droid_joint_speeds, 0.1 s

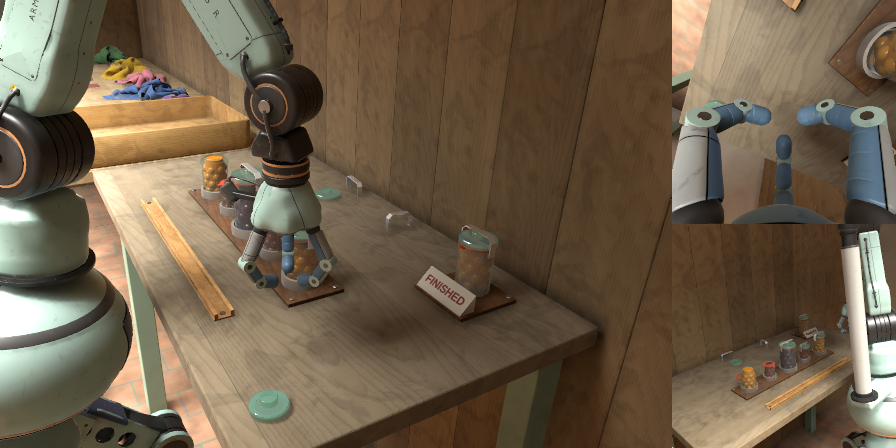R joints 43 7 131 13 36 -58, 236 -233 100, 1 1 -100, 100 8 1, 31, tips 0 -24 133, 21 12 132, -20 11 132. Torso joints 216. Base. Camera -39 -840 491, 45 79 -42, 87 -49 2

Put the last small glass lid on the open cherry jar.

[0.54, 0.33, -0.08, 0.17, -0.16, -0.82, 0.78, 0.000, 0.000, 0.000, 0.000, 0.000, 0.000, 0.000, 0.000, 0.000, 0.000, 0.000, 0.000, 0.00]
